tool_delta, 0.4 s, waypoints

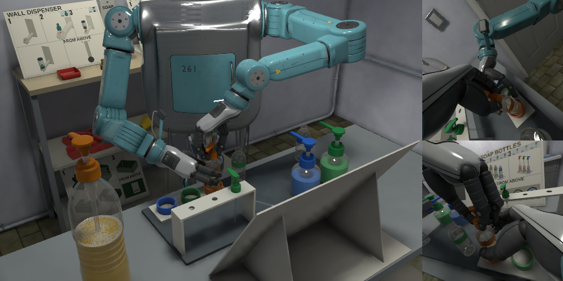R -14 624 975, 69 57 44, 51 5 -86, 44, tips 15 17 125, 24 76 126, 6 76 126. L -8 571 980, 0 100 0, 90 0 43, 14, tips 13 -31 124, 24 -59 125, 7 -62 125. Base. Camera 707, -1 48 88, 100 2 0

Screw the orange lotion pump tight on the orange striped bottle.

R499500501500499500501t499500500i500500500m501500500 L500499500500500417486t506472489i498513495m499514494 B501500500
